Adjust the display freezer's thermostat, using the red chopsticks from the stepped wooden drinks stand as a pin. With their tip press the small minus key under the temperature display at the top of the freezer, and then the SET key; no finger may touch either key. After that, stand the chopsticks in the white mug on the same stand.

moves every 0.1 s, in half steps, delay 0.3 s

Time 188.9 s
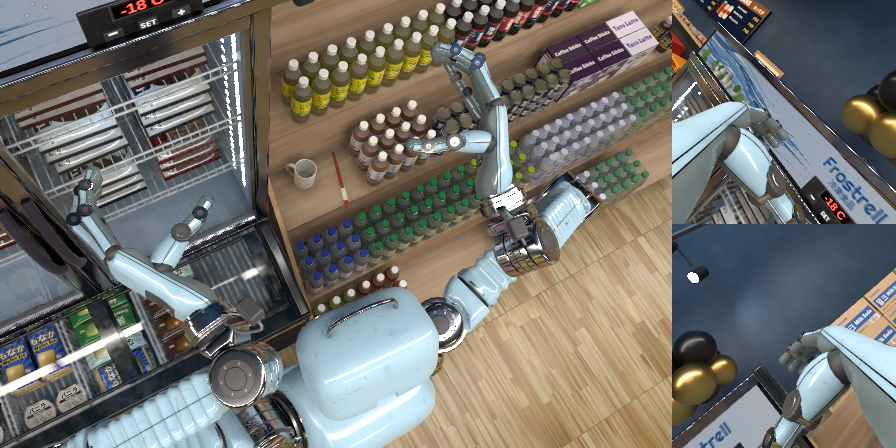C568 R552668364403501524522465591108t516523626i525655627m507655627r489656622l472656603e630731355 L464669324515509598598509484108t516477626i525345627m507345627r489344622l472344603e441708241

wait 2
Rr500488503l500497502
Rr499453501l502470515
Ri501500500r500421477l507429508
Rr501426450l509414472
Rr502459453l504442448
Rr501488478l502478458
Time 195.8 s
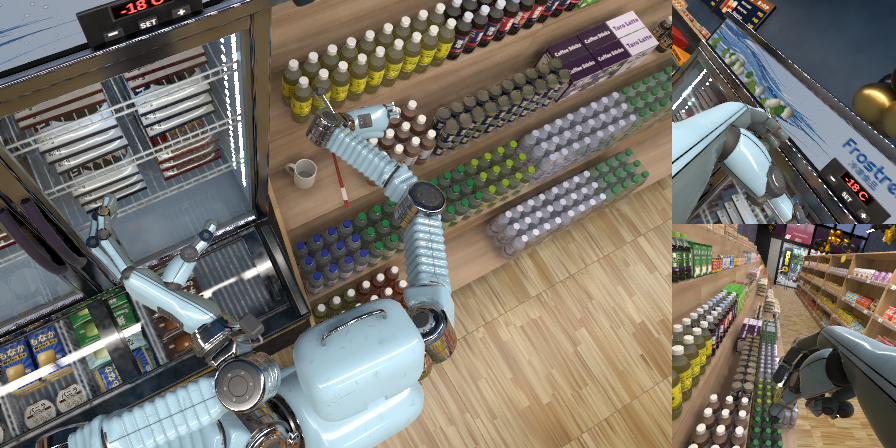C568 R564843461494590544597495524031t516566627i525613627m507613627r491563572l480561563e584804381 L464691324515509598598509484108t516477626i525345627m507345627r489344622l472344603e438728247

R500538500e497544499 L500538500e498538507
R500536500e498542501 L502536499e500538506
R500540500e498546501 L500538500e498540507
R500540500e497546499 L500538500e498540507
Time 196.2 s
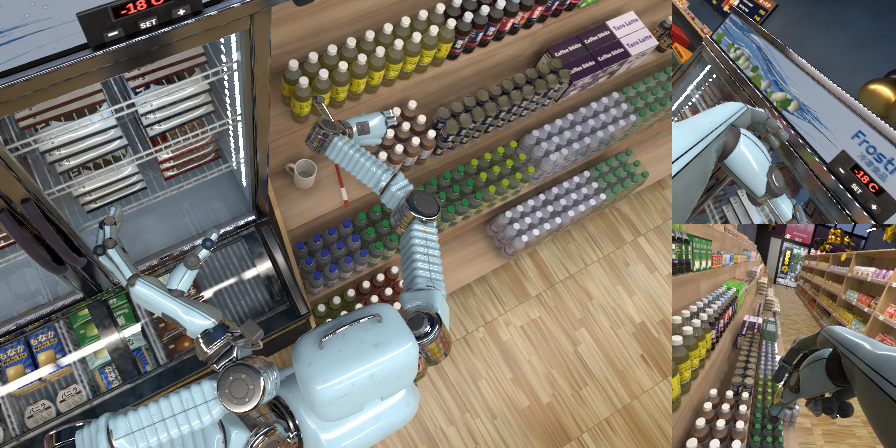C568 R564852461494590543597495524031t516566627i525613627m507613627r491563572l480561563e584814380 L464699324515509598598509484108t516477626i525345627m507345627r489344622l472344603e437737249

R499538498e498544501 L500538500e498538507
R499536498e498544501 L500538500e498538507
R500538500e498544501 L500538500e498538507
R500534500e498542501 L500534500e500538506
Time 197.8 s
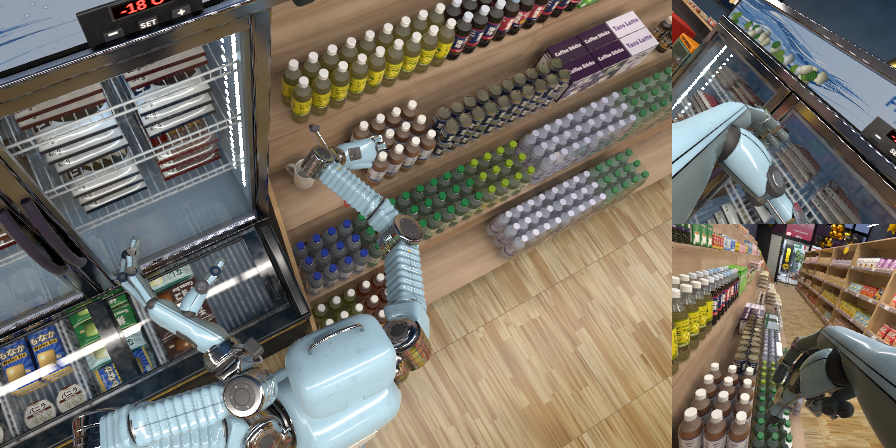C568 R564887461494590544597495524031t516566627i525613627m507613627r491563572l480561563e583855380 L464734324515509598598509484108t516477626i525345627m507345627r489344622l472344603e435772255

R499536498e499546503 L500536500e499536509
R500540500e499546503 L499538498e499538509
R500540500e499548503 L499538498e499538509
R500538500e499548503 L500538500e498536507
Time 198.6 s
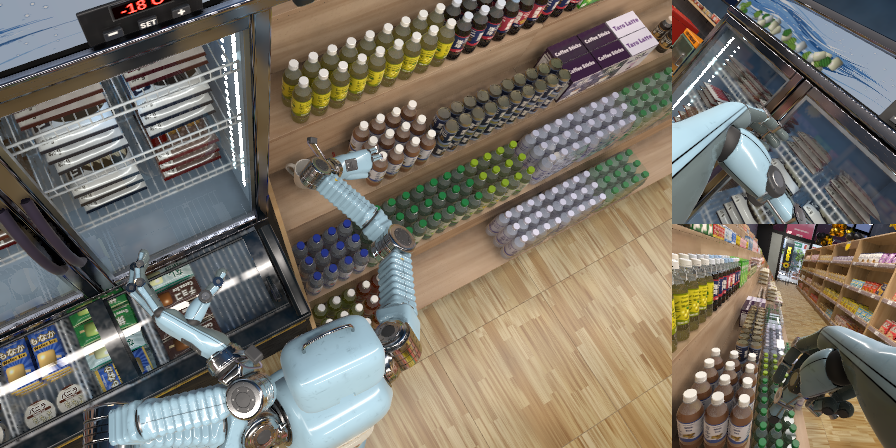C568 R564904461494590544597495524031t516566627i525613627m507613627r491563572l480561563e583876381 L464751325515509598598509484108t516477626i525345627m507345627r489344622l472344603e434789259

R502536499e483570493 L497536499e500536500
R502538499e478576490 L499536498e500534500
R502536499e476572491 L502534499e501534502
R502532499e482562495 L502530499e503532503
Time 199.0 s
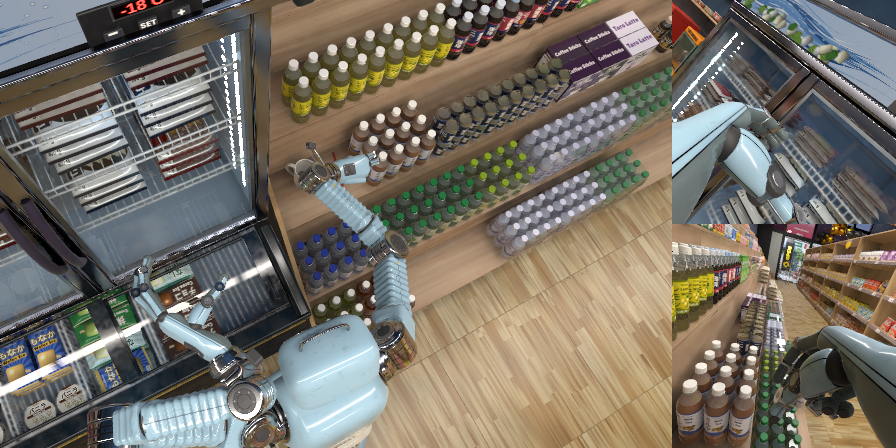C568 R563912461494590543597495524031t516566627i525613627m507613627r491563572l480561563e582888381 L464759324515509599598509484108t516477626i525345627m507345627r489344622l472344603e434797259

R500524500e490550501 L501524497e503530503
R499516498e492534502 L501518497e503522501
R500510500e491522499 L501512497e500512500
R502504499e491512497 L503506497
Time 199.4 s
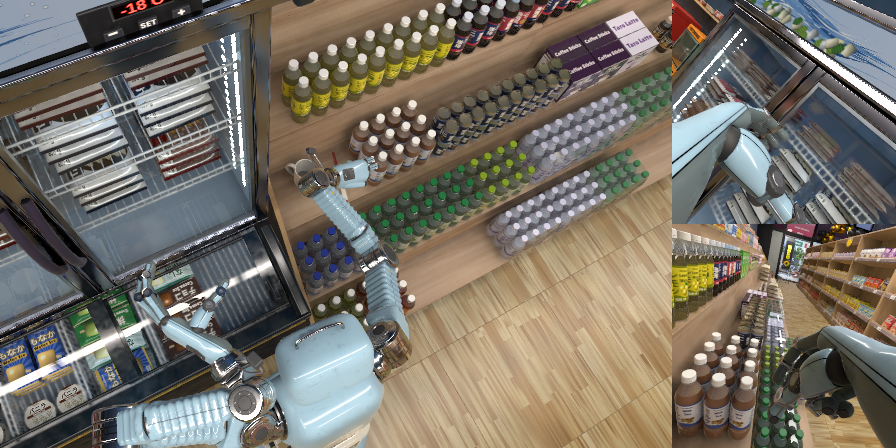C568 R564919461494590543597495524031t516566627i525613627m507613627r491563572l480561563e578904379 L464767324515509598598509484108t516477626i525345627m507345627r489344622l472344603e434805259

Re495506497 L501502497
hold
hold
L500502500
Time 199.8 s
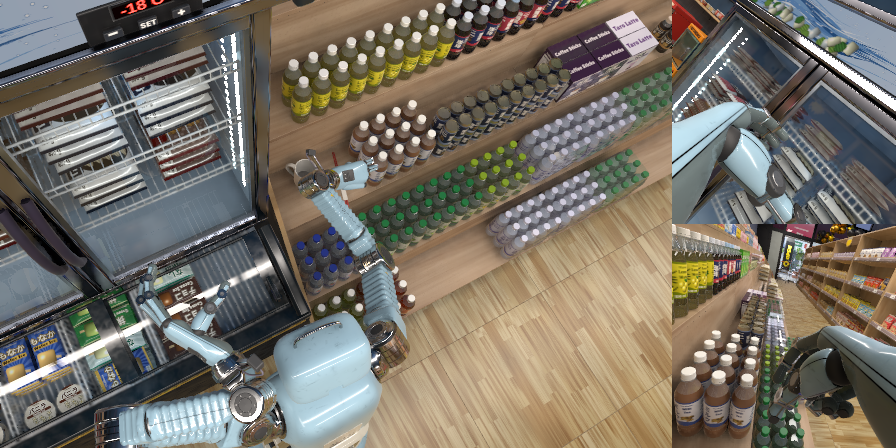C568 R564921461494590544597495524031t516566627i525613627m507613627r491563572l480561563e576909379 L464769324515508598598509484108t516477626i525345627m507345627r489344622l472344603e434808260

R500510500e493514498 L500508500e500508500
R500520500e486532496 L499518503e498518501
R500530500e484544497 L497528503e499526503
R498538501e484552497 L497536503e499534503
R500546500499500498500e484558497 L499544503e497540499
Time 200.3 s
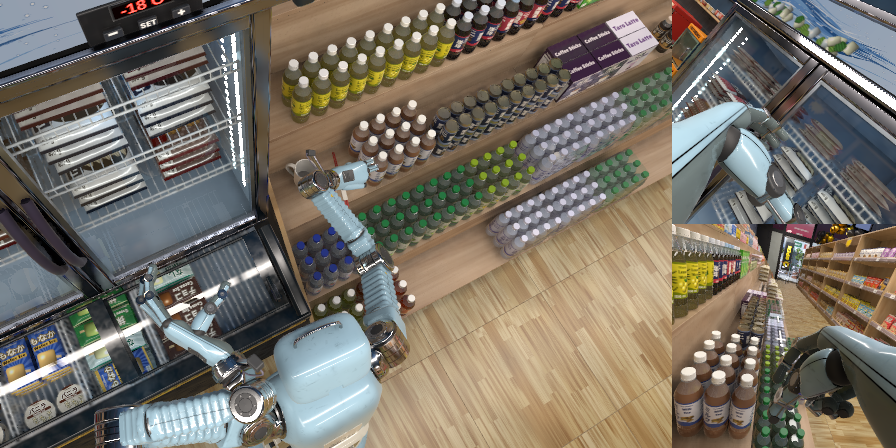C568 R564923461494590543597495524031t516566627i525613627m507613627r491563572l480561563e574913378 L464770324515509598598509484108t516477626i525345627m507345627r489344622l472344603e434810260

R500554500e484562495 L499552503e496542495
R500548500e489558497 L498546501e497540499
R500544500e490554501 L500542500497500499500e498538501
R500542500e490554501 L500542500e498538501
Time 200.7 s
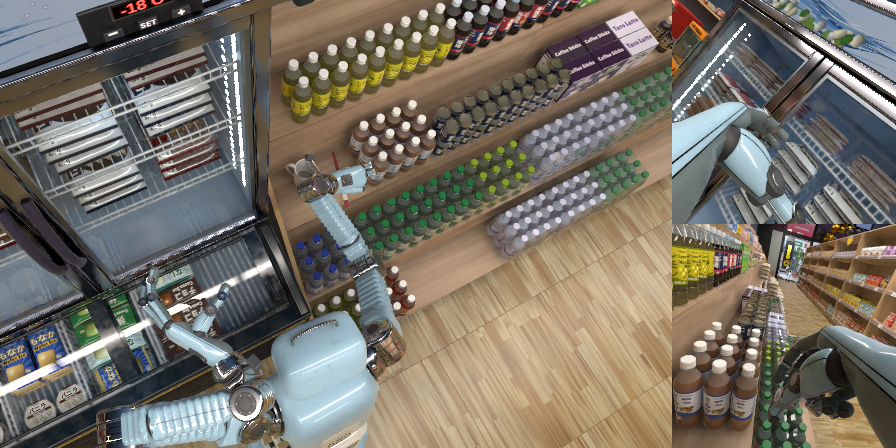C568 R564930461494590543597495524031t516566627i525613627m507613627r491563572l480561563e572922378 L464778325515509598598509484108t516477626i525345627m507345627r489344622l472344603e433816260

R500538500e490552503 L500538500e497538503
R499538498e492552502 L497540503e495540504
R499542498e490552503 L495544510e492544507
R500542500e490552503 L491546518497502499500e490544516
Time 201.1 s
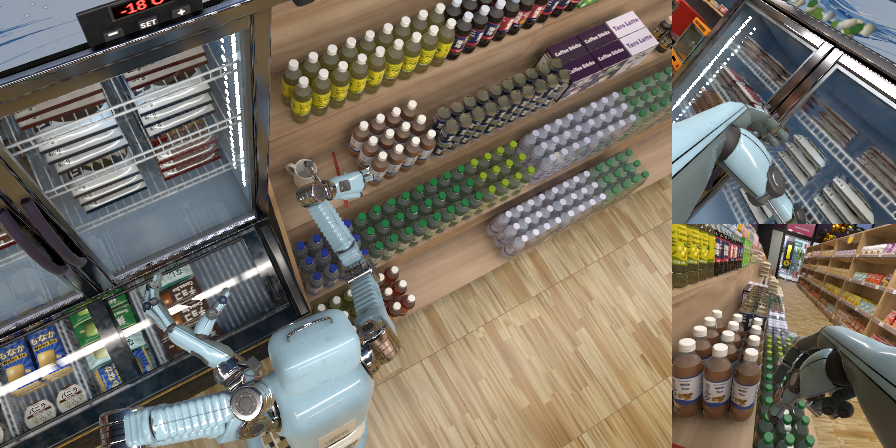C568 R564941461495590543597494524031t516566627i525613627m507613627r491563572l480561563e570935377 L463788325515509598598508484108t516477626i525345627m507345627r489344622l472344603e433825260

R501540502e490552503 L487550525495502497500e488544521
R500538500e490550503 L486550528495500497500e488544523
R500538500e490550503 L484552528495500497500e488544523
R502538499e490550503 L484550528495500497500e488544523
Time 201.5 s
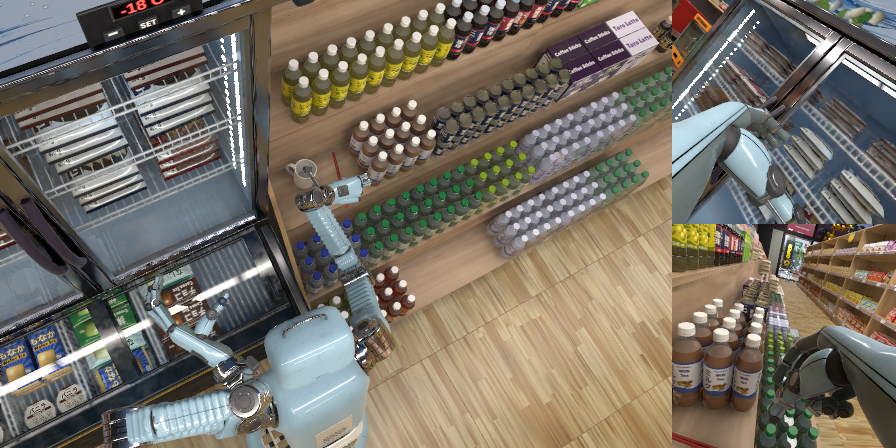C568 R564950461495590543597494524031t516566627i525613627m507613627r491563572l480561563e568947378 L462798327515510598598508484108t516477626i525345627m507345627r489344622l472344603e431834262

R500538500e489550504 L484552530495500497500e487544525
R500538500e489550504 L484552530495500497500e487544525
R500538500e488552502 L481556533493500498500e486546523
R499538498e486552502 L481556533492500496500e485548526
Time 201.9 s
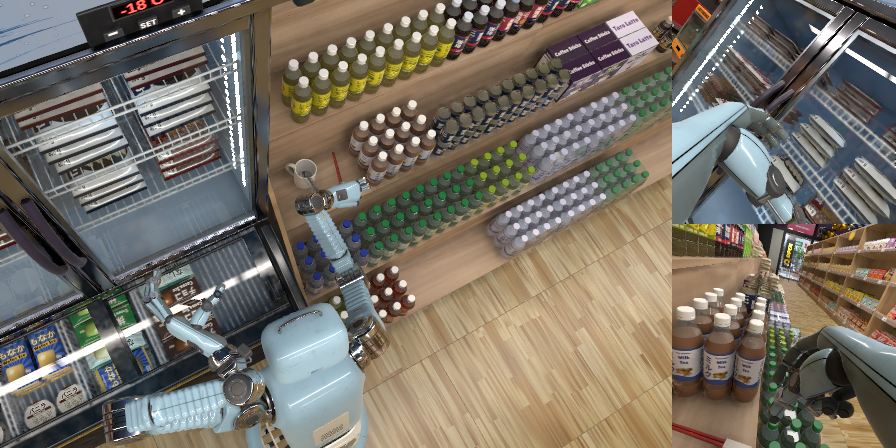C568 R564959461495590543597494524031t516566627i525613627m507613627r491563572l480561563e566958378 L458810334516514598598505483108t516477626i525345627m507345627r489344622l472344603e428844267

R499536498e485552505 L482554531494500495500e486546528
R500538500e482554502 L483558533495500497500e486548528
R502536499e479554500 L483556533495500497500e485548526
R502528499e478550505 L484548528495500497500e489544526
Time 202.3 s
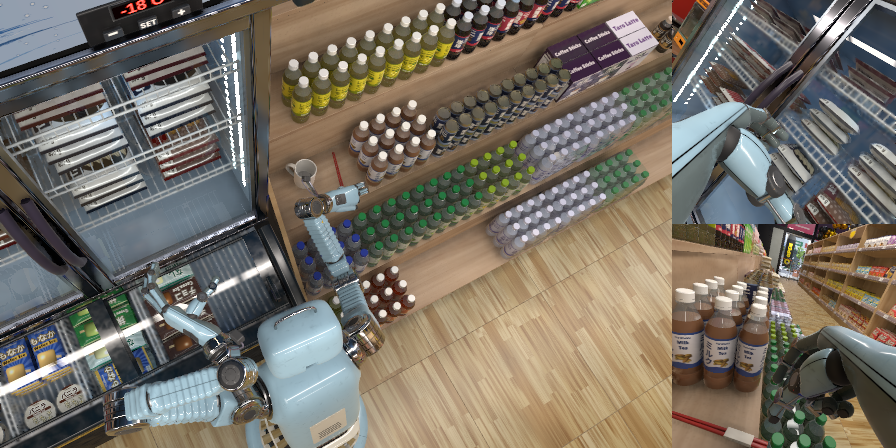C568 R564968461494590543597494524031t516566627i525613627m507613627r491563572l480561563e563970379 L454822341516518597599502483108t516477626i525345627m507345627r489344622l472344603e425854272

R500518500e477542507 L491534518495500497500e493534525
R499508498e477524501 L496518508e496518514
R501500497503502501500e484508495
Re492500494
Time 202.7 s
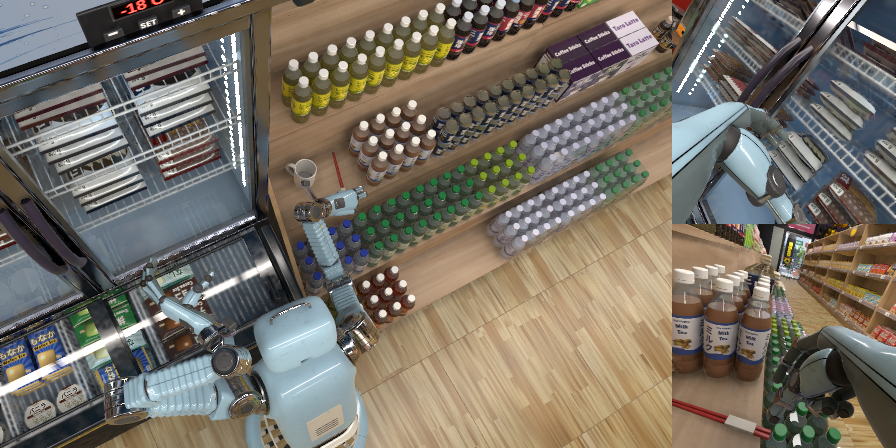C568 R564976461494590543597495524031t516566627i525613627m507613627r491563572l480561563e558984380 L450836349517522596599499483108t516477626i525345627m507345627r489344622l472344603e422866280

R500504500500500500500 L499502503
L499502503
hold
R501502502497500499500
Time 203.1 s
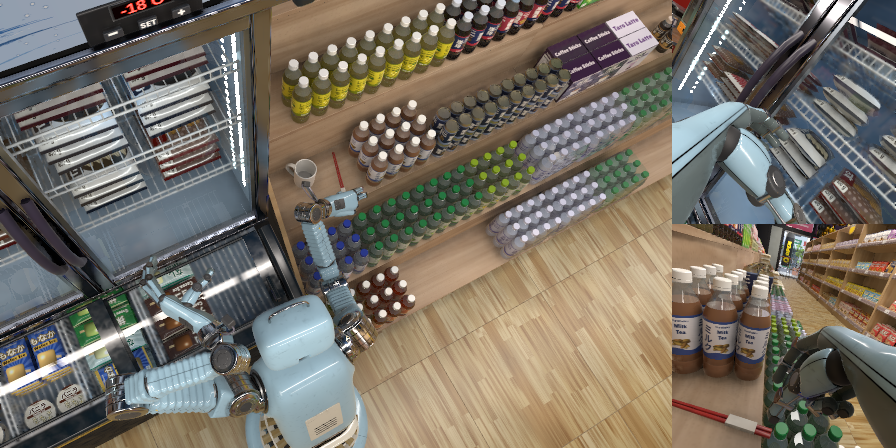C568 R564975461494590544597495523031t516566627i525613627m507613627r491563572l480561563e555985379 L450837349517522596599498483108t516477626i525345627m507345627r489344622l472344603e422867280

R500508508491500499500e488494508
R502514518485500500500e474486512
R500522527479500500500e467476521
R501526535472500498500e465466528
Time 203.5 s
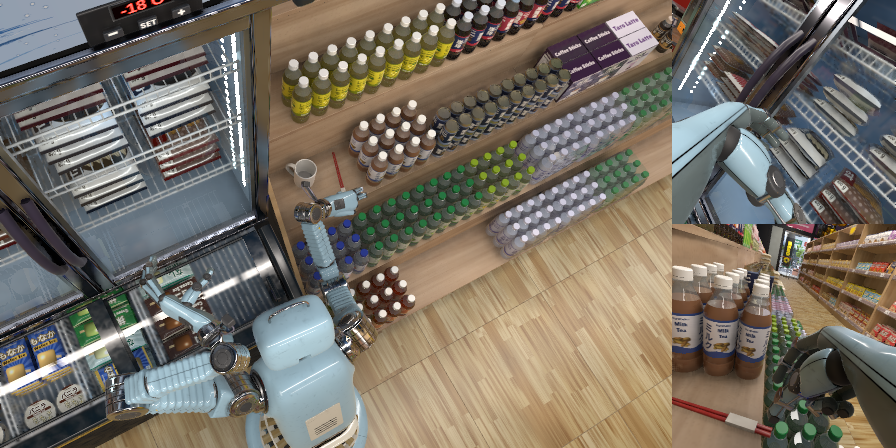C568 R564976461494590543597495524031t516566627i525613627m507613627r491563572l480561563e555985379 L450837349517522596599498483108t516477626i525345627m507345627r489344622l472344603e422867280

R502530539468500499500e463458535
R500530540468500499500e465452536
R499530538470500499500e474448537
R504534532477500499500
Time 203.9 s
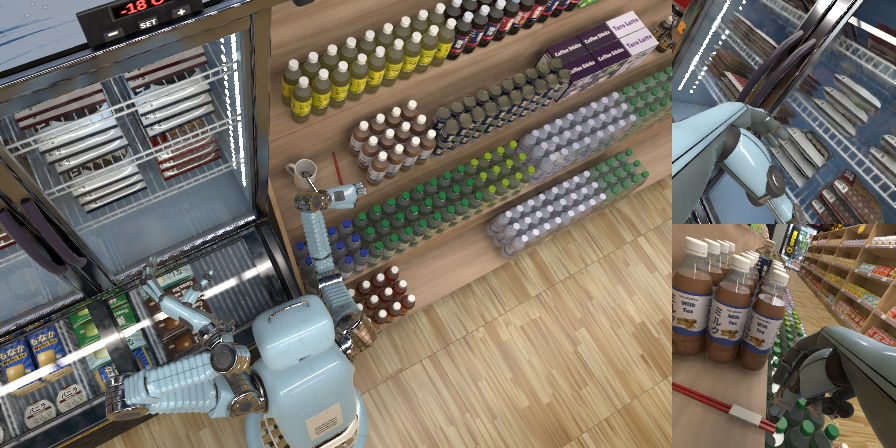C568 R564981466495596528597498524031t516566627i525613627m507613627r491563572l480561563e549980384 L450837349517522596599498483108t516477626i525345627m507345627r489344622l472344603e422867280

R507542523485498498500
R510544512492500500500
R510536505498500501500
R507524502
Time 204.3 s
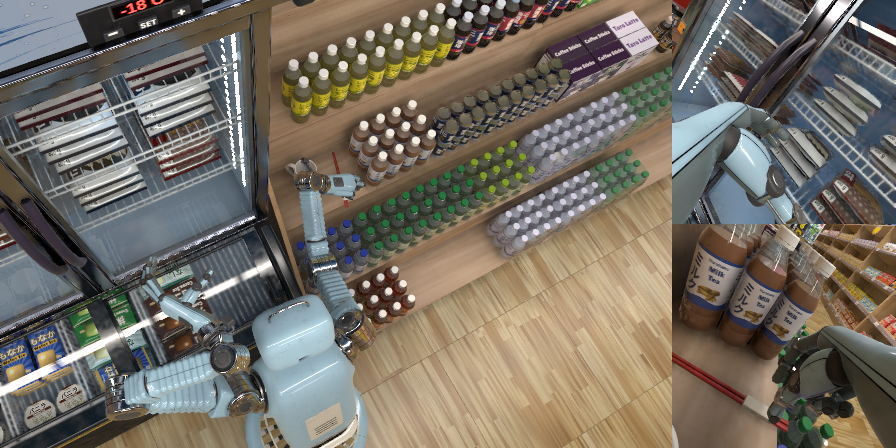C568 R564989473495600505597503523031t516566627i525613627m507613627r491563572l480561563e543969392 L450837349517522596599498483108t516477626i525345627m507345627r489344622l472344603e422867280

R503512501
hold
hold
hold
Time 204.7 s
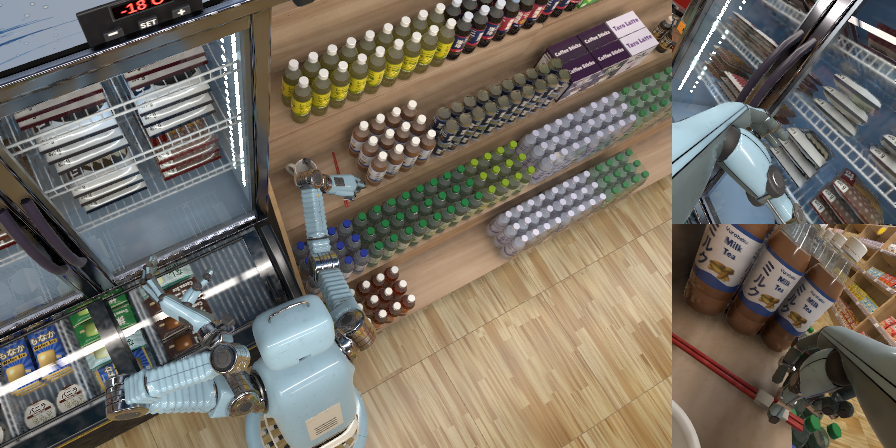C568 R566997475495600501597504524031t516566627i525613627m507613627r491563572l480561563e544968393 L450837350517523596599498483108t516477626i525345627m507345627r489344622l472344603e422867280

R499502498
R499506498
R500508500
R500510500
R500510500
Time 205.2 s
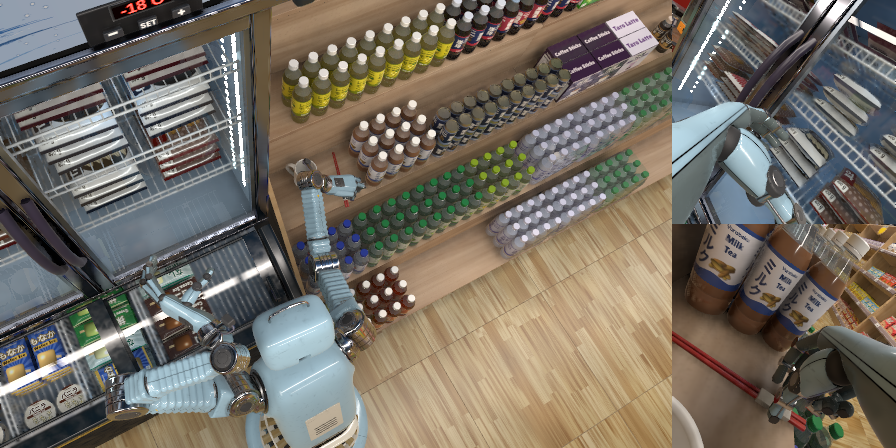C568 R566997475495600501597504524031t516566627i525613627m507613627r491563572l480561563e544969392 L450837350517523596599498483108t516477626i525345627m507345627r489344622l472344603e422867280

R502510499
R502510499
R500510500
R499514498
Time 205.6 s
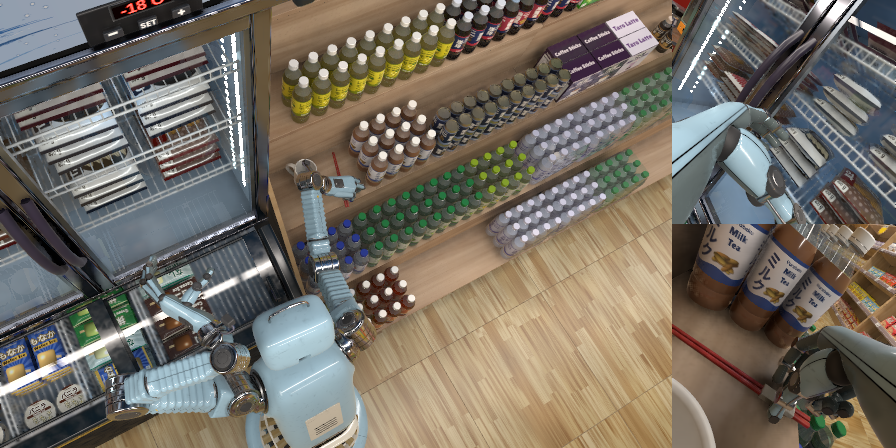C568 R566999475495600501597504524031t516566627i525613627m507613627r491563572l480561563e544969392 L450837350517523596599498483108t516477626i525345627m507345627r489344622l472344603e422867280

R500500500
Ri500501501
hold
hold
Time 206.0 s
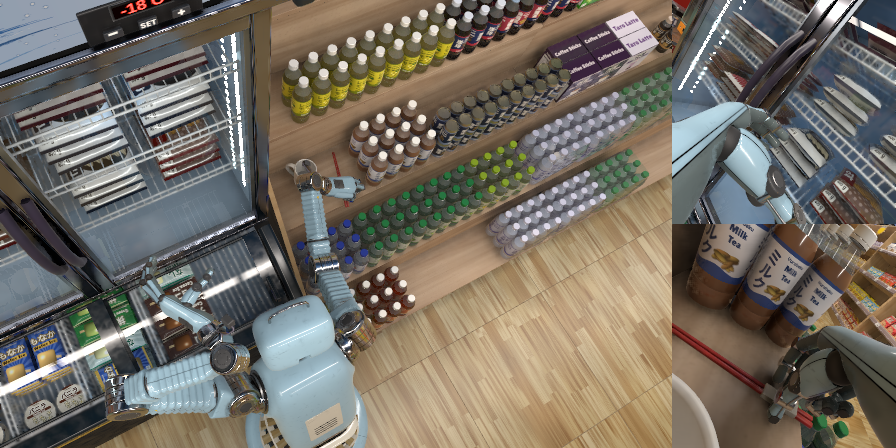C568 R566999475496600502597503523030t516566627i525612626m507612626r491563572l480561563e545969392 L450837349517522596599498483108t516477626i525345627m507345627r489344622l472344603e422867280

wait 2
R499504498
R499506498t500503500i500496500m500495500
Rt500504500i500495500
Rt500505501m500495500
Rt500506499i500495500m500495500
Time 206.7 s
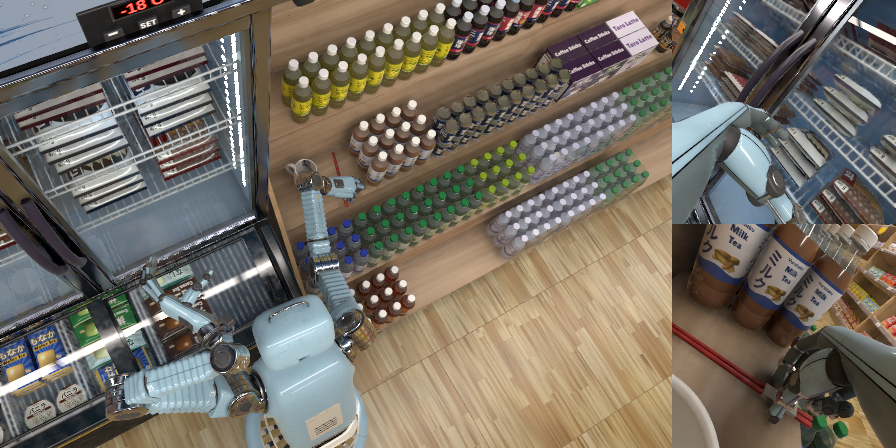C568 R566999475496600502597504524031t516565627i525613627m507613627r491563572l480561563e545969392 L450837349517523596599498483108t516477626i525345627m507345627r489344622l472344603e422867280

Ri500495500m500495500
Rt500503499m500495500
Ri500495501m500495501
Rt500497502m500501501
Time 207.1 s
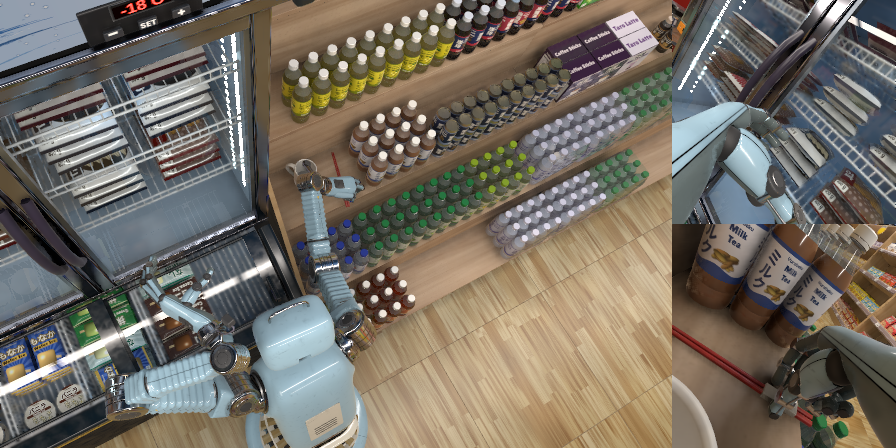C568 R566999475496600502597504523020t516571627i526608627m507607627r491563572l480561563e545969392 L450837349517523596599498483108t516477626i525345627m507345627r489344622l472344603e422867280

Ri500500501m500499500
Rt500502499i499499499m500497499r500500498l500500499
Rt501508498i499497499m499494498r500499496l501500496
Rt501511497i499494498m499493498
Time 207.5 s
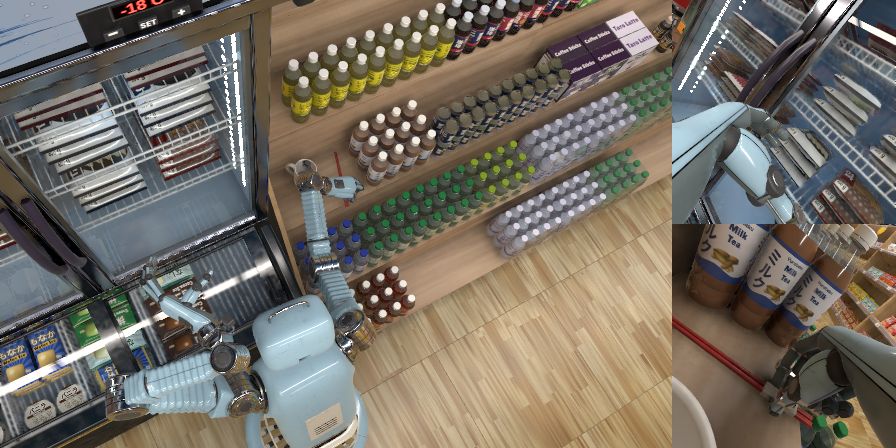C568 R566999475496600502597504523015t516572628i526603627m507604628r491563572l480561563e545969392 L450837349517522596599498483108t516477626i525345627m507345627r489344622l472344603e422867280

R500504500r500500496l501500496
R500492500t501510496i499494499m500493498r500500496l501500497
R499474498r500500496l501500497
R501448496502500499500r499500496l500500497
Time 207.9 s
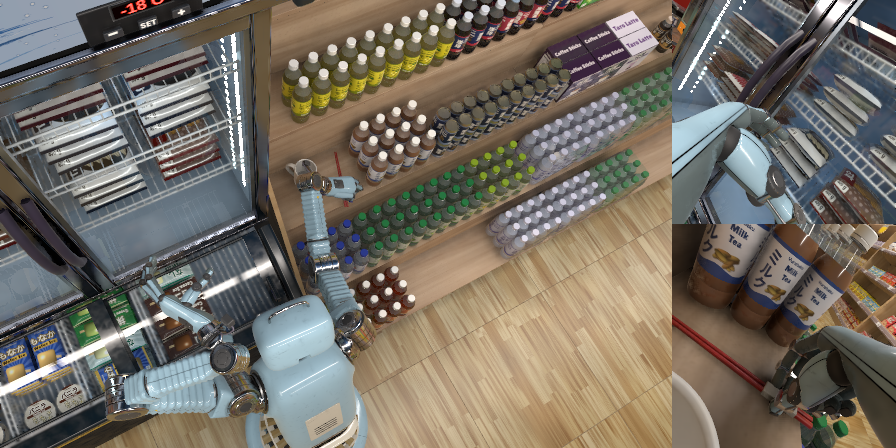C568 R566999475495600501597504524012t516574627i525603627m506602627r491562568l480561559e545969392 L450837349517522596599498483108t516477626i525345627m507345627r489344622l472344603e422867280

R501428491506500500500r499500496l500500497
R500412481517500501500e477506486
R499404471525500500500r500501497l500501497e458514473
R501404464529500499500e466516473
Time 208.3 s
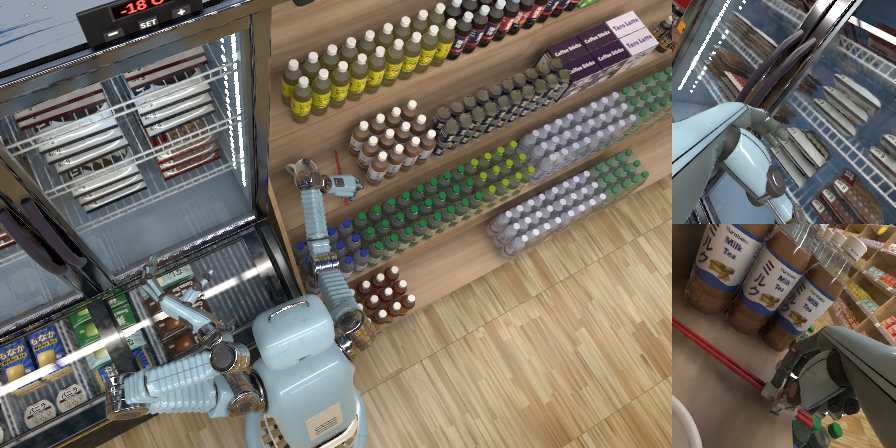C568 R566995474495600502597504524012t516574627i525603627m507602627r491562564l479561556e544969393 L450837350517523596599498483108t516477626i525345627m507345627r489344622l472344603e422867280

R503406461530500501500
R503416461527500500500r499501498l500500498
R502432466523502499500
R500454475516502499500
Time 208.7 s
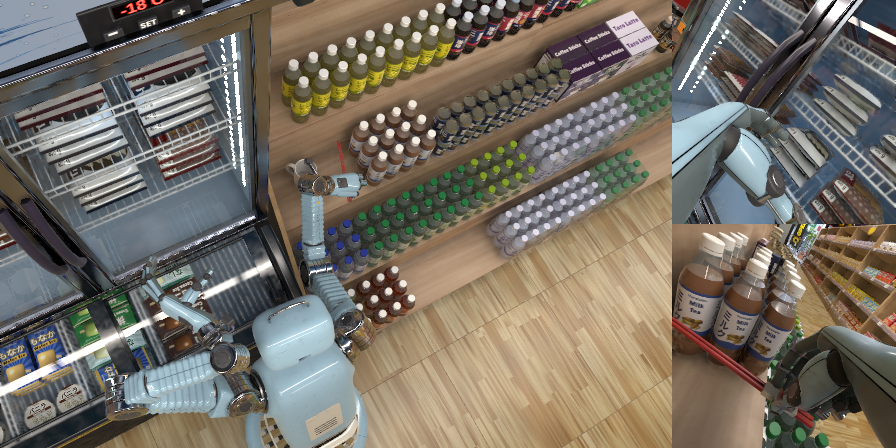C568 R566974470494598519597501525012t516574627i525603627m507602627r491562560l478562552e538971388 L450837350517523596599498483108t516477626i525345627m507345627r489344622l472344603e422867280

R500472485510500499500r500502499
R500486494504500501500
hold
hold
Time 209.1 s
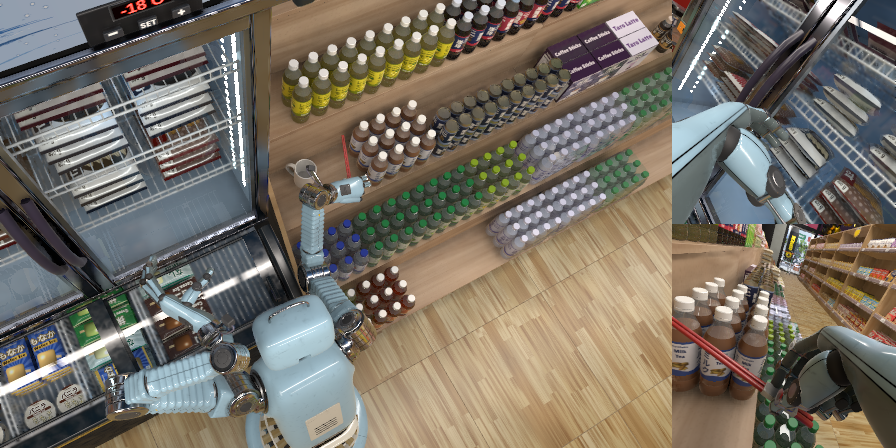C568 R566958463494592538597496524012t516574627i525603627m507602627r490562558l478562551e537973385 L450837350517523596599498483108t516477626i525345627m507345627r489344622l472344603e422867280

hold
R500498500 L501496497
R499490498e497490497 L503490497e501492497
R501480497e493478492 L503482495e503484495
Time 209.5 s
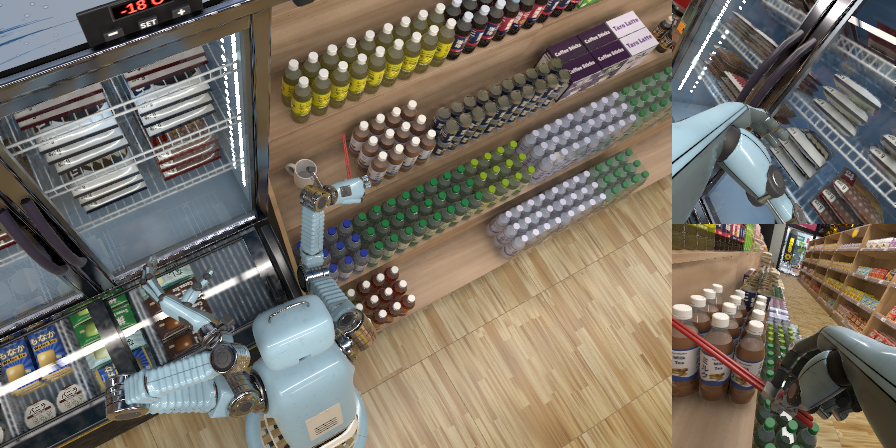C568 R566957462494592539597497524012t516574627i525603627m507602627r491564558l478562550e537973385 L450837350517523596599498483108t516477626i525345627m507345627r489344622l472344603e422867280

R501472497e493468490 L503474495e503478495
R500466500e494460487 L503468495503500501500e503472495
R502458499502500499500e496452487 L503460497e503466497
R501452497e498446488 L503454497e506460498
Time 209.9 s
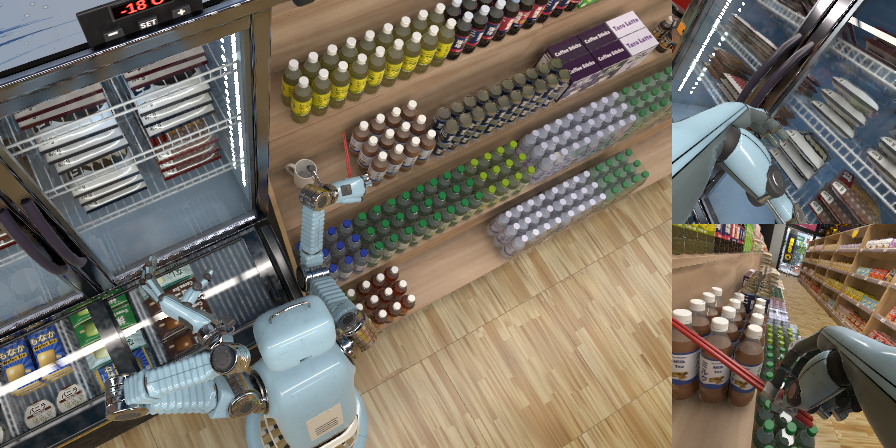C568 R566954462494592539597497524012t516574627i525603627m507602627r491564558l478562550e536970385 L450834349517523596599498483108t516477626i525345627m507345627r489344622l472344603e423865280

R499448498e498442492 L501448497e508458498
R500452500e500444492 L499450498e507460496
R500458500e501448489 L499458498e504462492
R502462499501500502500e503450489 L502462499e505462490
